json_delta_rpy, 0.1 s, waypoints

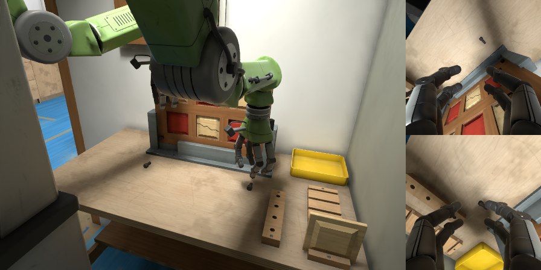R 407 -251 97, 0 0 -100, 71 70 0, 41, tips 18 -28 146, 18 29 146, -18 28 147, -18 -27 146. L 459 40 236, 1 0 -100, 72 70 0, 43, tips 18 29 147, 18 -30 146, -18 -29 147, -18 29 146. Base. Camera -221 -331 470, 86 31 -41, 34 -94 1

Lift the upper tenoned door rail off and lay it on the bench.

{"right": {"position": {"x": -2.2, "y": -1.2, "z": 9.3}, "rotation": {"roll": 0.0, "pitch": 0.1, "yaw": -12.5}, "thumb": {"thumb_x": 0.0, "thumb_y": 0.1, "thumb_z": 0.0}, "index": {"index_x": 0.0, "index_y": -0.1, "index_z": 0.1}, "middle": {"middle_x": 0.0, "middle_y": -0.4, "middle_z": -0.6}, "ring": {"ring_x": 0.0, "ring_y": -0.3, "ring_z": 0.1}}, "left": {"position": {"x": 13.9, "y": -22.2, "z": 48.4}, "rotation": {"roll": 0.0, "pitch": 0.6, "yaw": -12.5}, "thumb": {"thumb_x": 0.0, "thumb_y": -0.2, "thumb_z": 0.0}, "index": {"index_x": 0.0, "index_y": 0.3, "index_z": -0.1}, "middle": {"middle_x": 0.0, "middle_y": -0.3, "middle_z": 0.1}, "ring": {"ring_x": 0.0, "ring_y": -0.3, "ring_z": 0.1}}, "base": {"forward": 0.2, "left": 0.0, "turn_left": 0.0}}
